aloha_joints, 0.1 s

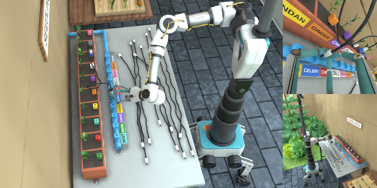R joints 92 -8 -126 74 -142 90 11, 707 16 880, 83 -42 -37, -26 -88 40, 9, tips 0 -13 198, -5 7 193, -10 4 197. Torso joints 361. Base. Camera 544 1156 2294, 0 -62 -78, -100 0 0
[1.612, -0.143, -2.198, 1.290, -2.479, 1.563, 0.197, 0.05, 0.000, -0.013, 0.198, -0.005, 0.007, 0.193, -0.010, 0.004, 0.197, 0.361, 0.000, 0.000, 0.000]

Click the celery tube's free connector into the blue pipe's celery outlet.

[1.597, -0.147, -2.203, 1.278, -2.486, 1.557, 0.200, 0.23, -0.001, 0.016, 0.186, -0.027, -0.015, 0.177, 0.030, -0.016, 0.174, 0.361, 0.000, 0.000, 0.000]
